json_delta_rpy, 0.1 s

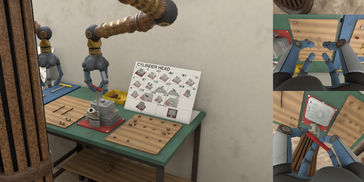R 414 205 224, 0 0 -100, -4 -100 0, 103, tips 0 -61 178, 15 0 178, 0 61 178, -13 0 178. L 309 525 189, 0 0 -100, -91 42 0, 46, tips 0 33 179, 33 0 179, 0 -33 179, -33 0 179. Base. Camera -441 -1088 807, 61 70 -36, 75 -66 0

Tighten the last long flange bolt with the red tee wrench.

{"right": {"position": {"x": 0.0, "y": -0.2, "z": -2.1}, "grip": 0.45}}
